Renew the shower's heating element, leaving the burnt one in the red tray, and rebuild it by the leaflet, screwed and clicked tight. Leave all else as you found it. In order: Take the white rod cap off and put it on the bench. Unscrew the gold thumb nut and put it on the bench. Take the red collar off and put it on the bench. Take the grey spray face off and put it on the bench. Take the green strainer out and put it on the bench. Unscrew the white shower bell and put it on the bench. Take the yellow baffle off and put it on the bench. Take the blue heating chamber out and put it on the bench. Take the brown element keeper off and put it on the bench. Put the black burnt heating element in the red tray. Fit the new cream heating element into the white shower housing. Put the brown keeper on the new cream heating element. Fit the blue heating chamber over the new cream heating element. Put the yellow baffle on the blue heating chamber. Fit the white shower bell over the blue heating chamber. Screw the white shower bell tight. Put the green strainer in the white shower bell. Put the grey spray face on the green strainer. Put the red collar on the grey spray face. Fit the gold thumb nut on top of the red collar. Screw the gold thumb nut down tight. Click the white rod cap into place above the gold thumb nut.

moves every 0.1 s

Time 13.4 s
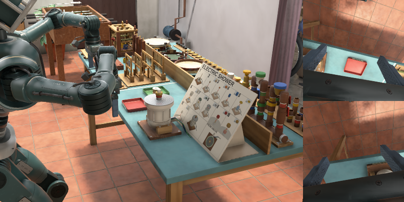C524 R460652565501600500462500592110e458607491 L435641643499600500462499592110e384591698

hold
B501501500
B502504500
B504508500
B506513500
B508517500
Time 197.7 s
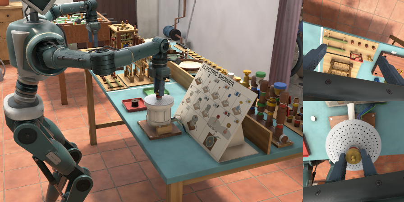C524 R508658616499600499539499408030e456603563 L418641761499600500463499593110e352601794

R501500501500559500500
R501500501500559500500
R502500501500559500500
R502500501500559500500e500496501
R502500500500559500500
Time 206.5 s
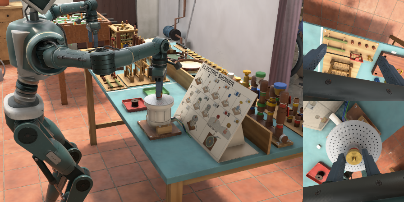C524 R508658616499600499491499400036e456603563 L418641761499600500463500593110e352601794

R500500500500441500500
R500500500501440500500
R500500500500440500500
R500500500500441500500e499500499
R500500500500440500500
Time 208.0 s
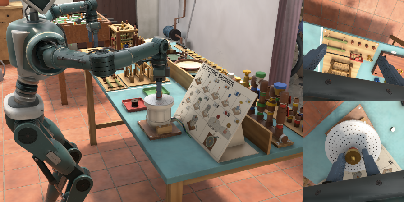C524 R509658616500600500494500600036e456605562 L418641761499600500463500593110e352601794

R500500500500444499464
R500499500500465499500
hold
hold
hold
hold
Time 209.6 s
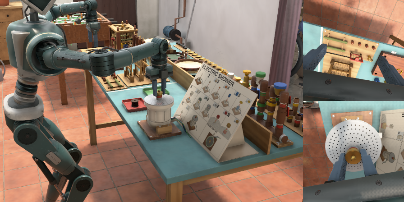C524 R508658615501600499592499540031e456604562 L418641761499600500463499593110e352601794

R500501502500555501500e501496502
R500501502500555501500
R501501502500555500500
R501501502500555500500
R501501502500555500500
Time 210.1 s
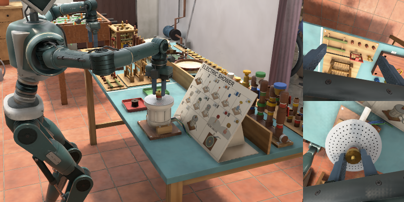C524 R508658615500600499582499442031e456603563 L417641761499600500463499593110e352601794

R501501502500555500500
R502501501500555500500e501498501
R502501501500555500500
R502501501500556500500
R502501501500556500500
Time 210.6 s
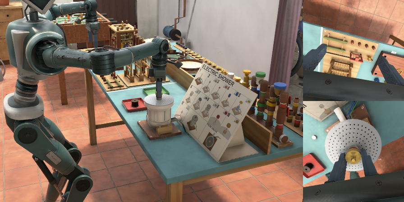C524 R508658616499600499495499400031e456603563 L417641761499600500463500593110e352601794

R502501501500556500500e499496500
R502501500500553500500
R502501500500542500500
R502501500500528500500
R500500500500491500500
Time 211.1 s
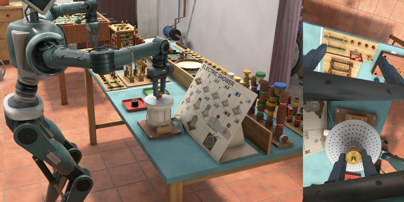C524 R508659616499600501424499435031e456602563 L418641761499600500463499593110e352601794

hold
hold
hold
hold
R499500501500499500517
hold
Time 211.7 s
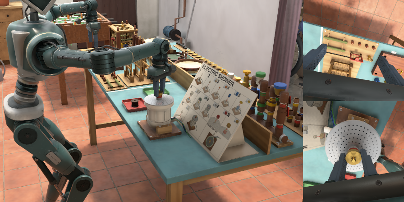C524 R508659616499600500435499424031e456603563 L418641761499600500463499593110e352601794

hold
hold
hold
hold
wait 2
R500491500500486500500
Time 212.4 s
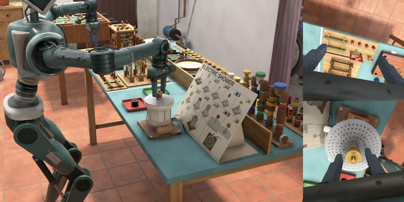C524 R508658616499600500437499422047e456603563 L418641761499600500463499593110e352601794

R500481500500471500500
R501475501500459500500
R501475504500453500500e502490505
R502482512500452500500
R503493519500452500484
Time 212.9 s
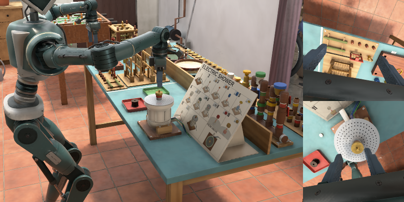C524 R509647620499600499513499401047e457599565 L418641761499600500463499593110e352601794

R504505524501451500500
R504512526501451499500
R503517527501450499500
R503519526500450500500e510503518
R503520525500449500500e510503519
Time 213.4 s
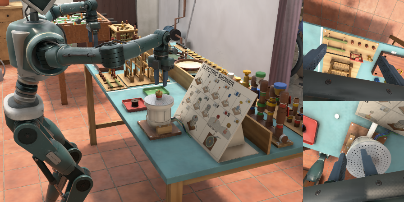C524 R511655633499600499587500450031e464601575 L418641761499600500463499593110e352601794

R502521525501449500500e509505518
R501523524501449500500 L500500500
R501523523501450499500
R502523524501450500500
R502523523500450500500
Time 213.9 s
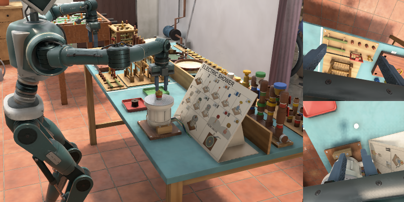C524 R512667646500600500591500541031e469605584 L418641761499600500463499593110e352601794

R501524521500449500500
R501524518501450499500
R502526515501449499500
R501528512500449500500e503510513
R501530509500449500500
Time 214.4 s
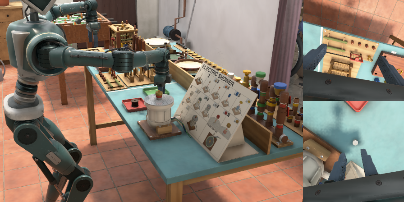C524 R513681655500600500520500598031e471612593 L418641761499600500463499593110e352601794

R500529506500451500500
R500525502500459500500
R500519501500470500500
R500510500500484499500
hold
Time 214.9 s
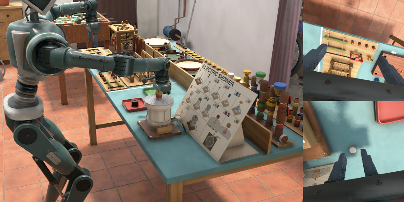C524 R513692656501600500465501594031e472617596 L418641761499600500463499593110e352601794

R500500500501499500500
hold
hold
R501509499499501500500
R501518499
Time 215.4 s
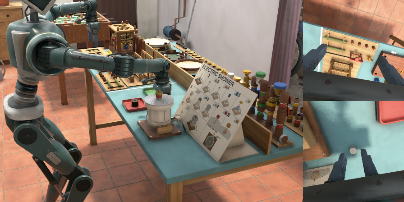C524 R513694656500600500465501594031e472618596 L418641761499600500463500593110e352601794

R500521500
R500517500500500500468
R500510500
hold
hold
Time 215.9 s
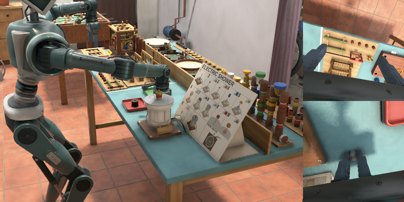C524 R513700656500600499465501594015e472622598 L418641761499600500463499593110e352601794

R500500500
hold
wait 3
R500486500
R500470499
R500456497
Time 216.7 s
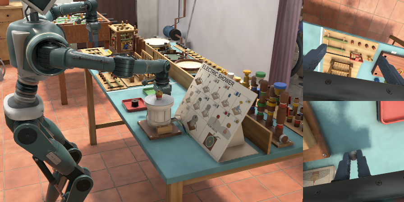C524 R513692655501600500465501594015e472619597 L418641761499600500463500593110e352601794

R499451494
R499450488
R498452482e495476480
R497456474e493478476
R496461467e489482470
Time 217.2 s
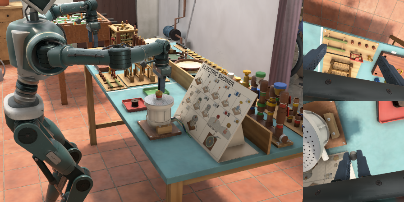C524 R512666646501600500465500594015e469607587 L418641761499600500463500593110e352601794

R496464462
R496465461
R496467460
R496470459
R497476461
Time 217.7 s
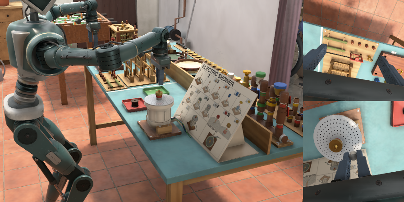C524 R509648624501600500465500594015e461601570 L418641761499600500463500593110e352601794

R497484466
R498501477
R499517489
R500520497
R500515499
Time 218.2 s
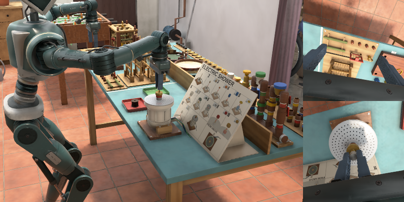C524 R508652616500600499465501594015e456603563 L418641761499600500463500593110e352601794

R500507500
hold
hold
hold
R500503500
R500507500
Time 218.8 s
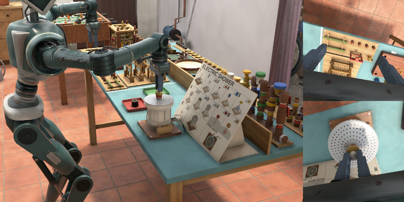C524 R508654616500600499465501594015e456604563 L418641761499600500463500593110e352601794

R500509500
R500510500
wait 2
R500509500500500501500
hold
R501508501
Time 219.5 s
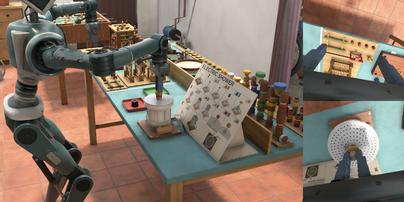C524 R508654616501600500465501594015e456604562 L417641761499600500463500593110e352601794

R501503501
R500499501
R500498501
R500497501
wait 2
R500500500
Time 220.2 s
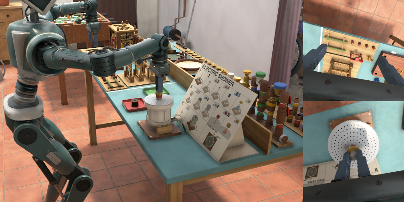C524 R508654616500600499465501594015e456604563 L418641761499600500463499593110e352601794

hold
hold
hold
R500500500500500500517
hold
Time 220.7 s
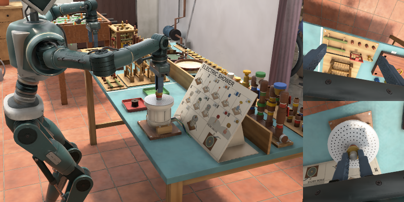C524 R508654616500600500465500594024e456604562 L418641761499600500463499593110e352601794

hold
hold
hold
hold
R500485500
R498471500
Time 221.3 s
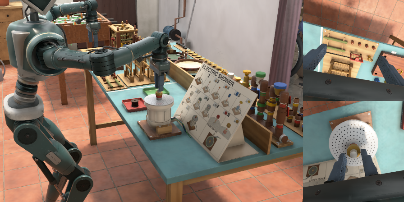C524 R508650616500600500465500594032e456604563 L418641761499600500463499593110e352601794

R489469497
R478475491
R466484485
R459490483
R463494486
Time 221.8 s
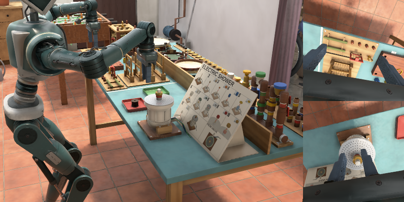C524 R493640610501600500465501594032e449603555 L418641761499600500463500593110e352601794

R472496490
R486499494
R496500498
hold
hold
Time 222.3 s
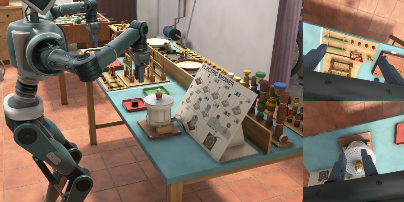C524 R487639608500600500466500594032e444604550 L418641761499600500463500593110e352601794

hold
hold
hold
hold
hold
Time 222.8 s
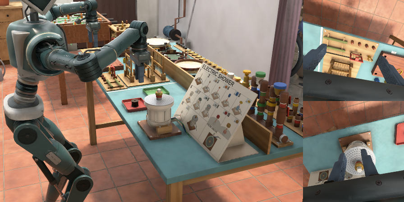C524 R487639608500600500466500594032e444604551 L418641761499600500463499593110e352601794

hold
hold
hold
hold
hold
